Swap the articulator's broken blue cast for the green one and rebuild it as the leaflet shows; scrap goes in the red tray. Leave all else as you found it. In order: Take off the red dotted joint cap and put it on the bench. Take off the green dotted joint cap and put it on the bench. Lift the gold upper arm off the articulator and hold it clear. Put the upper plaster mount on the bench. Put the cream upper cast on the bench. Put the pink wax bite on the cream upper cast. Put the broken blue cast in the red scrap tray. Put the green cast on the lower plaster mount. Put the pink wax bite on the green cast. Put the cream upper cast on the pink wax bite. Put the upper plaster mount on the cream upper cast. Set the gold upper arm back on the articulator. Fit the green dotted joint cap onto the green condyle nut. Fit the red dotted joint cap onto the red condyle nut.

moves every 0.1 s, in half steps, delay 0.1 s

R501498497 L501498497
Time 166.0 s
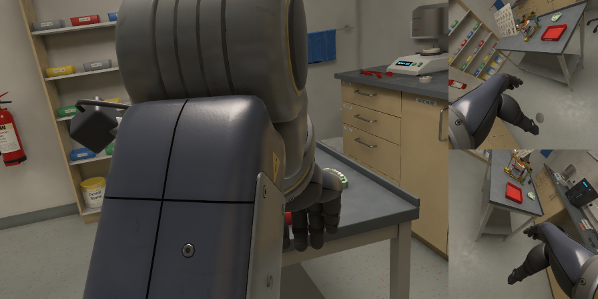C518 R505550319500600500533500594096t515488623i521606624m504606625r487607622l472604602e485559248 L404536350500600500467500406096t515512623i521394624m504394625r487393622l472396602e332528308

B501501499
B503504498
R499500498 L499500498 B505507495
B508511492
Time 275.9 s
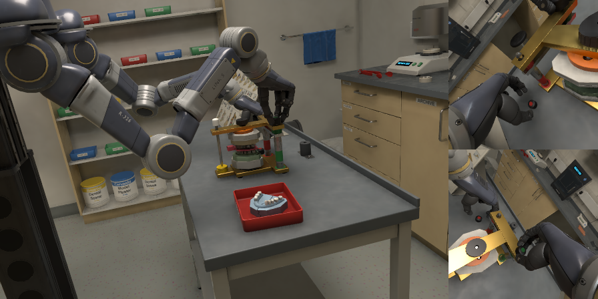C518 R525556483500600500575500566015t515532624i524561625m507563625r490542556l478542551e460555430 L515581527500600500401500515043t515482625i524424625m507424625r490460566l479461559e422547567

Rt501507498i499496499m500497499
R496496498t500501500i500499500m500499500
Rt500499500i500502500m500502500
R499494498t500497500i500503500m500503500
R499488498t500496500i500504500m500504500
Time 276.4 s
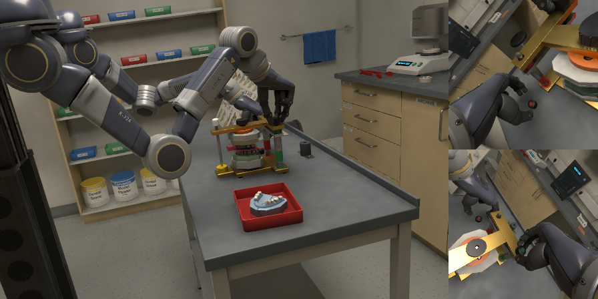C518 R525556483500600500575500566019t515530625i525563625m507565625r490542556l478542551e460555430 L515581527500600500401500515043t515482625i524424625m507424625r490460566l479461559e422547567

R497482499t500495500i500506500m500505500r500499502l500499501
R497480499t500496500i499505500m500503500r501497503l501497503
R496480498i499503500r500499506l500499504
R498488497r500499504l501499503
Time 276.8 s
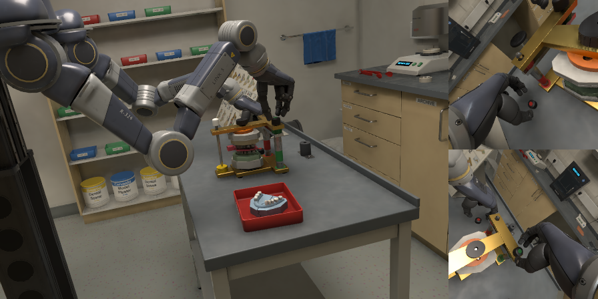C518 R525552483500600500575500566029t515525624i524569625m507569625r490540558l478540553e461553431 L515581527500600500401500515043t515482625i524424625m507424625r490460566l479461559e422547567

R499494498r500500503l501499505
Rr500500502
Rr500500502l500500504
Rt500505500i500495500m500496500r500500504
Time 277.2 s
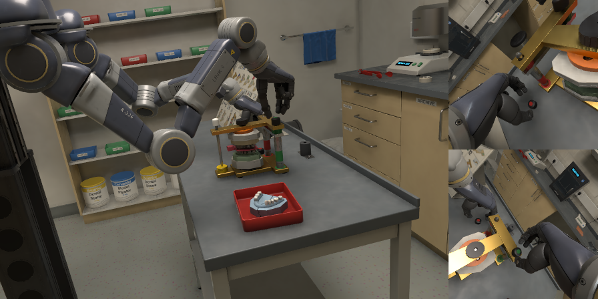C518 R525551483500600500575500566030t515525624i524569625m507569625r490540563l479539558e462552431 L515581527500600500401500515043t515482625i524424625m507424625r490460566l479461559e422547567

Rm500495500r500500503
Rt500505500i500494500m500495500
Rt500505500i500494500m500495500
Rt500504500i500494500m500495500
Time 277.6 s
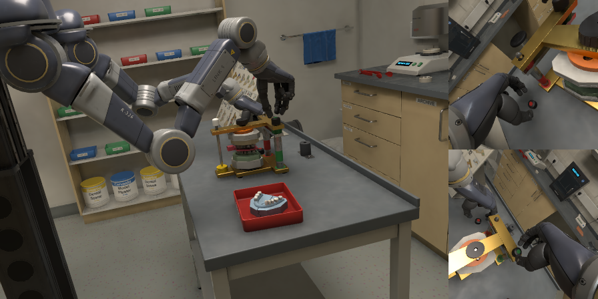C518 R525551483500600500575500566019t515530624i524564626m507564625r490540566l478539560e462552431 L515581527500600500401500515043t515482625i524424625m507424625r490460566l479461559e422547567

Rt500504500i500494500m500495500
Rt500505500i500494500m500495500
Rt500505500i500494500m500495500
Rt500505500i500494500m500495500
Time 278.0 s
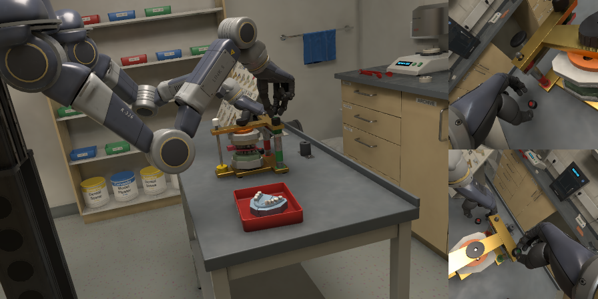C518 R525551483500600500575500566006t515535625i524556626m507558625r490540566l478539560e462552431 L515581527500600500401500515043t515482625i524424625m507424625r490460566l479461559e422547567

Rt500505500i500495500m500495500
Rt500505500m500495500
R497504499t500504499i499497499m499498499
R497510499t501514495i498493497m499493497r500500498l501500498
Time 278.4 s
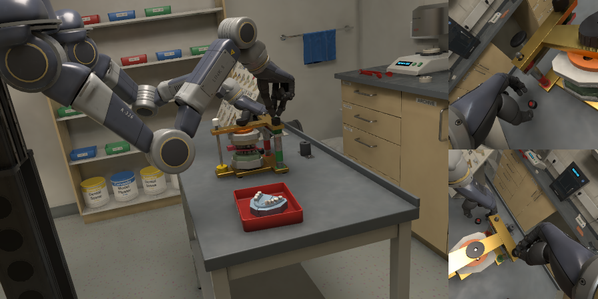C518 R525551483500600500575500566000t515541625i524551626m507552626r490540566l478539560e462552431 L515581527500600500401500515043t515482625i524424625m507424625r490460566l479461559e422547567

R499512498t503524489i496488495m499489494r500500497l501500497
R498514497t502519492i497491496m499491496r500500497
R498520497t504527486i496486493m498488493r500500497l501500497
R500526496t505531482i496483491m498486491r500500497
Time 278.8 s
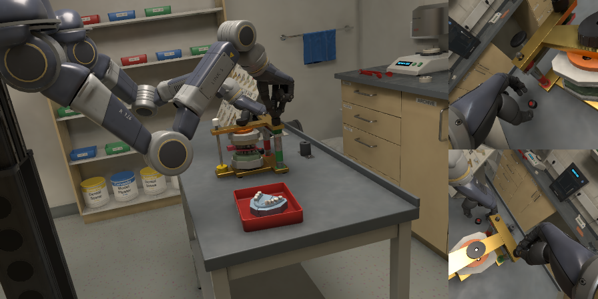C518 R525552483501600501575498566000t515544623i523550625m506549624r490540563l479539557e461553431 L515580527500600500401500515043t515482625i524424625m507424625r490460566l479461559e422547567

R500532496t505531483r500500497l500500498
R502534496i495485492m498487492r500500497l500500498
R504534495t504529484l500500498
R504532495i495484492r500501497l500501498
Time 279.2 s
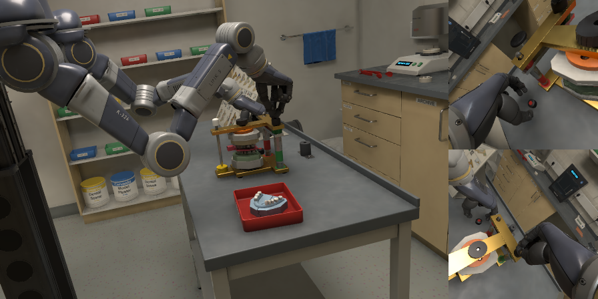C518 R524553484502600502575498566000t515546623i523550625m505548623r490540559l479540554e461554430 L515580527500600500401500515043t515482625i524424625m507424625r490460566l479461559e422547567

R506522494l500501498
R506512494
R504500495r500501499l500501499
R502490496t503526485i494486493m500493496
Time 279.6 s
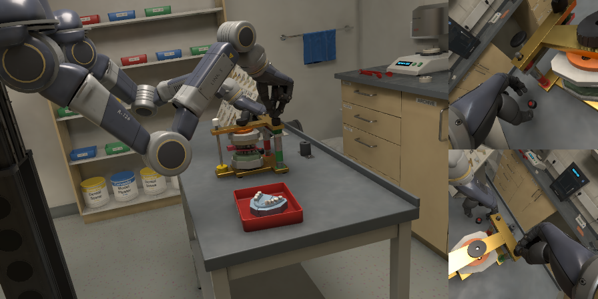C518 R525553483500600501575499566000t516551621i525548625m505542620r490541557l479541552e461554431 L515581527500600500401500515043t515482625i524424625m507424625r490460566l479461559e422547567

R498488497r499501499l500501499
Ri495487494r499501499
Ri497486493r499502499
hold
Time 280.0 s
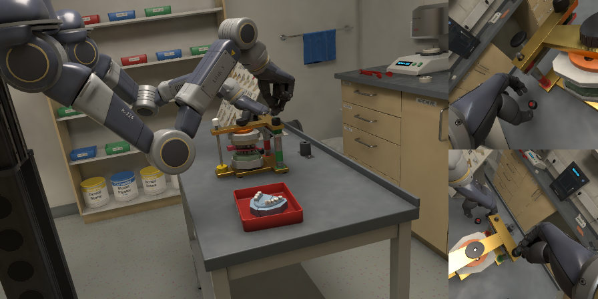C518 R525551483500600500575500566000t515555619i523547624m505540619r490542556l478542551e462553431 L515580527500600500401500515043t515482625i524424625m507424625r490460566l479461559e422547567

Rt504518489m500497498r500501500
Rt503507495i499495497m500504501r500499502l500499501
Rt501485502i502513502m500520505r500498506l501499503
Rt500469505i503519503m500526507r500499506l501498507
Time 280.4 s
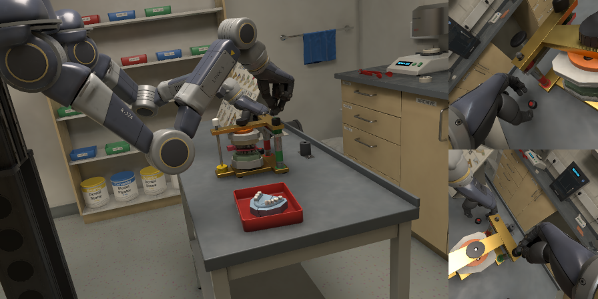C518 R525551483500600500575500566000t515555618i523548624m505541618r490542557l478541551e462553431 L515581527500600500401500515043t515482625i524424625m507424625r490460566l479461559e422547567

Rt499467506i503520503r500499504l500499504
Rt498468507i503518503m499524510r500500502
Ri500508500m500512502r500500502l500500502
Rt500496500i499503499r500500502
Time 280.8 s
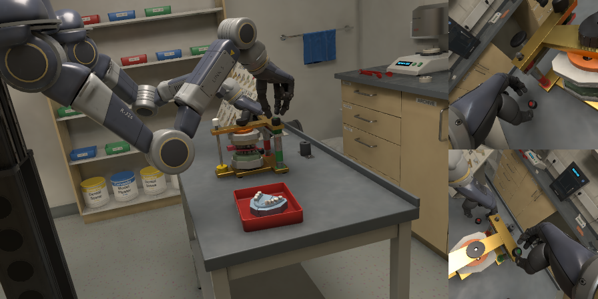C518 R525551483500600500575500566028t514524624i526569627m504566625r490541562l478540556e462553431 L515581527500600500401500515043t515482625i524424625m507424625r490460566l479461559e422547567

Ri498501499m501503500r500500502
Rm501501500r500500502l501500501
R499500498l501500501
R499508498t501501501m501500500r500499501
R499516498
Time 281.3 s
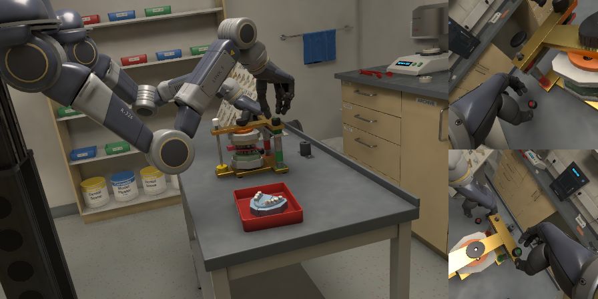C518 R525551483500600500575500566034t514522623i524571626m506571625r490541565l479540559e462553431 L515581527500600500401500515043t515482625i524424625m507424625r490460566l479461559e422547567

R499520498
R497520499
R496512498
hold
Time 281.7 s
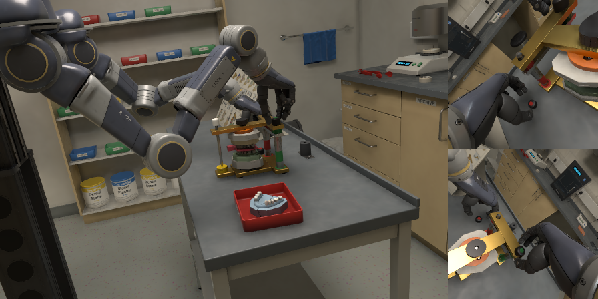C518 R525555483500600500575500566033t515523624i524571626m506571625r490540566l479540559e460555430 L515581527500600500401500515043t515482625i524424625m507424625r490460566l479461559e422547567

hold
hold
Rt500505500i499493499m500495500
hold
Rt500505500i500493500m500495500
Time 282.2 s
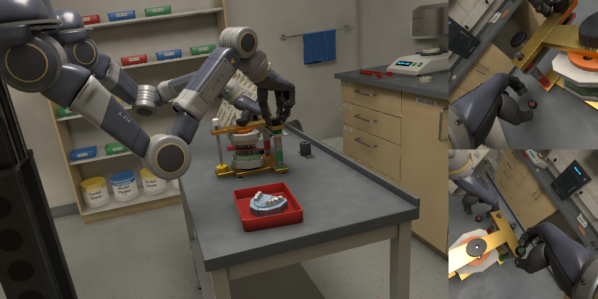C518 R525556483500600500575500566027t515525624i524567625m506568625r490540566l479540559e460555430 L515581527500600500401500515043t515482625i524424625m507424625r490460566l479461559e422547567

Rt500504500i500495500m500495500
Rt500504500i500501500m500495500
Rt500504500m500499500
Rt500502499i500497499m500498499
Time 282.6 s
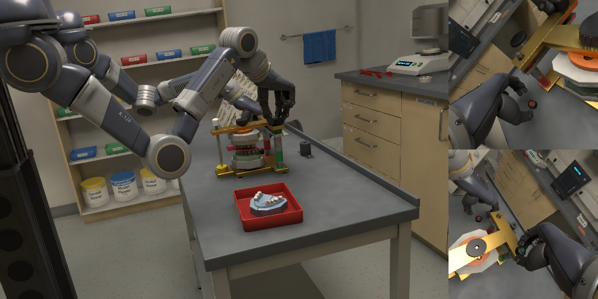C518 R525556483500600500575500566019t515530625i524564626m506564626r490540566l479540559e460555430 L515581527500600500401500515043t515482625i524424625m507424625r490460566l479461559e422547567

Rt501507498i499493499m500495498r500500498l500500499
Rr500500497l500500497
Rt501508498m500494498r500500497
Rt501510497i499494498r500500497l501501498
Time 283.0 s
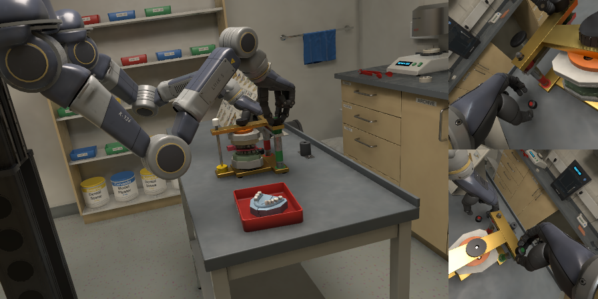C518 R525556483500600500575500566017t515531624i524563626m506564625r490540564l479540557e460555430 L515581527500600500401500515043t515482625i524424625m507424625r490460566l479461559e422547567

R499496498t501512496i499493498m499494497r500500497l501501498
Rm499493497l501501498
R497494499r500500497l500500498
Rt501514496i499492498l500500498
Rt501516495i499491497m500492497r500501497l500500498
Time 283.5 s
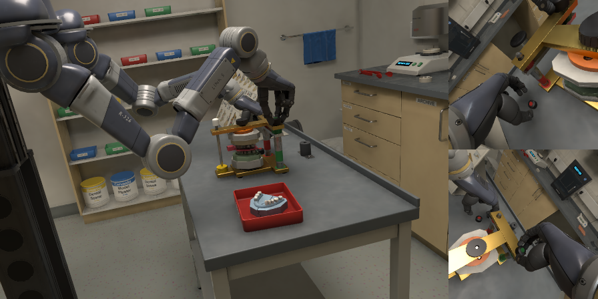C518 R525556483500600500575500566016t515531624i524562626m506563625r490540560l479541554e460555430 L515581527500600500401500515043t515482625i524424625m507424625r490460566l479461559e422547567

R498494497t501517495l500501498
Ri498490497m500491497
Rr500501499l500501499
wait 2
Rt500509497i499495498m500495498 L497508499t500496500i500502500m500502500
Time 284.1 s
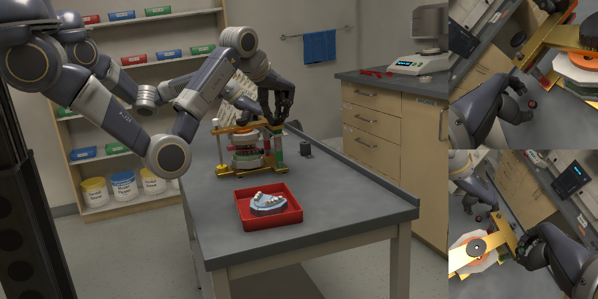C518 R525556483500600500575500566016t515531624i524562626m506563625r490542557l478542551e460555430 L515581527500600500401500515043t515482625i524424625m507424625r490460566l479461559e422547567

R499498498t500501500i501500500m500499500 L498518501500502500500t500491498i499504499m500504499r500500498l500500499
Rt500499500i500502500m500502500 L497532502t500496500i500502500m500502500r501500500l500501500
Rt500498500i500503500m500503500 L497540499t500502500r500500501
R496488498t500497500i499504500m500504500 L497536499r500500501l500500501
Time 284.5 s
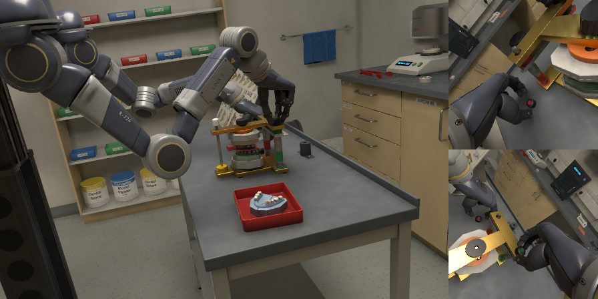C518 R525556483500600500575500566019t515530624i525563626m506564626r490542557l478542551e460555430 L515585528500600500401500516033t515476624i523427625m507427625r490460565l479461559e421548567

R495476496t500492500i500508500m500507500r500499502l500499502 L499522498
R493462485500502500500t500485500i500515500m500514500r500497503l500499503 L500510500499500498500t500501500
R488450470t500478500i500521500m500521500r500499506l501498505
R479446445500506500500r500500504l500500503
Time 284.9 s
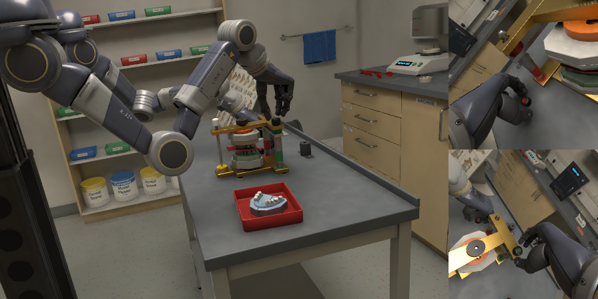C518 R525551482500600500576499565036t515521624i524573626m506572626r490540559l478541553e462553430 L515591528500600500401500516038t515480624i524427625m507427625r490460566l478461560e419551565

R472450423500510500500i500509499m500510499r500500503l500500503
R468454412498510501500r500500502l500500502
R468456412498510501500r500500502e513492468
R471456417501510502500r500500502l500500501e517488463
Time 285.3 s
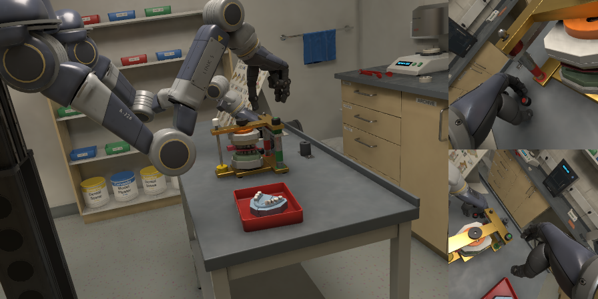C518 R520540467501600500580499561069t515505624i524589625m506589625r490540563l478540557e464552427 L515591528500600500401500516038t515480624i524427625m507427625r490460566l478461560e419551565

R473458420501508502500r500500502l500500501e524478423
R473460424498508501500l501499502e527464379 L497498499
R474464426498508501500e519456369
R477474441499506503500e507464403
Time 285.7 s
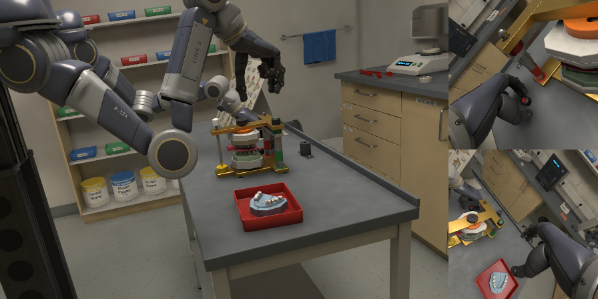C518 R514530450501600500584499555070t515504624i524589625m506590625r490540566l478540559e468547409 L515591528500600500401500516038t515480624i524427625m507427625r490460566l478461560e419551565

R484482463501504502500e501476442
R492490484500502500500e501486471
hold
R498498501
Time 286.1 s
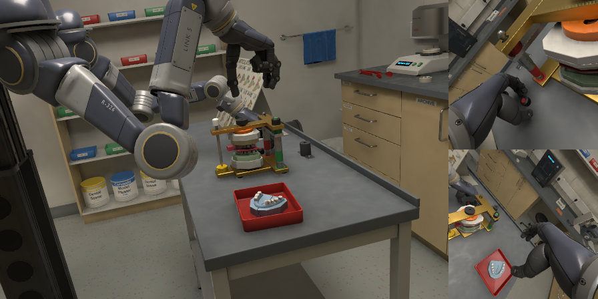C518 R510526440500600500586500552070t515504624i524589625m506590625r490540566l479539560e469542394 L515591527500600500401500516038t515480624i524427625m507427625r490460566l478461560e419551565

hold
Lt500498500i500502500m500502500
Lt500495500i500505500m500505500
Lt500495500i500505500m500505500
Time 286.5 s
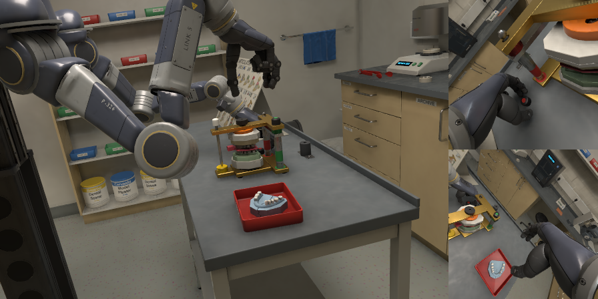C518 R511526441500600500586500552070t515504624i524589625m506590625r490540566l479539560e469542394 L515591528500600500401500516036t515479624i524428625m507428625r490460566l478461560e419551565

Lt500495500i500505500m500505500
Lt500496500i500505500m500505500
Lt500496500i500505500m500505500
Lt500496500i500506500m500505500
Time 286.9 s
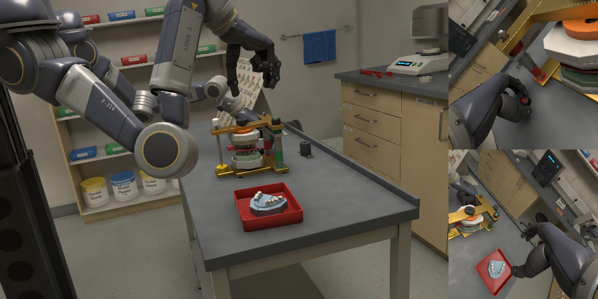C518 R511526441500600500586500552070t515504624i524589625m506590625r490540566l479539560e469542394 L515591528500600500401500516023t515473624i524434626m507435625r490460566l478461560e419551565

Lt500495500i500506500m500505500
Lt499500500i500506500m500501500
Lt500496499i499502499m500502499
Lt501490497i499503498m499504498r500500498l501500498
